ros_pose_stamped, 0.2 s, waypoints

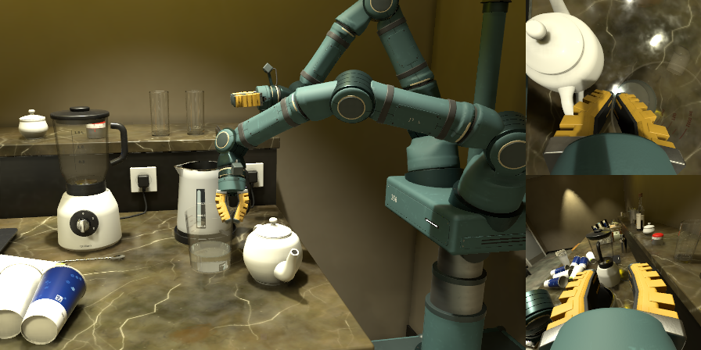R 614 -299 385, 100 -1 -7, -1 -100 0, 42. L 666 2 126, 6 50 -87, 99 -13 0, 1. Camera 810 1168 533, -18 -95 -25, -98 18 1
right_pose: {position: {x: 0.6144, y: -0.2987, z: 0.3854}, orientation: {x: 0.732, y: -0.003, z: 0.681, w: 0.003}}
right_gripper: {position: 0.0417}
left_pose: {position: {x: 0.6660, y: 0.0022, z: 0.1255}, orientation: {x: -0.727, y: -0.635, z: -0.195, w: 0.172}}
left_gripper: {position: 0.0011}

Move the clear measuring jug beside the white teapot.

right_pose: {position: {x: 0.6142, y: -0.2990, z: 0.3855}, orientation: {x: 0.732, y: -0.003, z: 0.681, w: 0.003}}
right_gripper: {position: 0.0403}
left_pose: {position: {x: 0.6660, y: 0.0019, z: 0.1251}, orientation: {x: -0.728, y: -0.634, z: -0.195, w: 0.172}}
left_gripper: {position: 0.0000}
